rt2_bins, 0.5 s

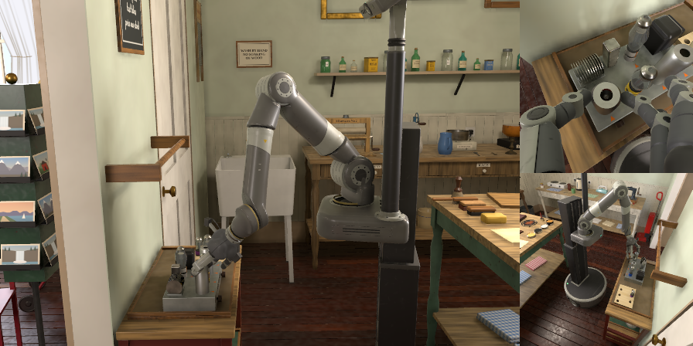R 525 219 909, 66 -23 -72, -32 -95 0, 43, tips 0 -35 175, 30 95 177, 0 32 178, -30 94 176. Base. Camera 15 1673 1540, 21 -96 -20, -98 -21 -1

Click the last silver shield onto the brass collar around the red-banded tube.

0 102 122 183 127 126 123 127 128 114 129 128 144 119 128 141 128 128 145 119 128 128 128
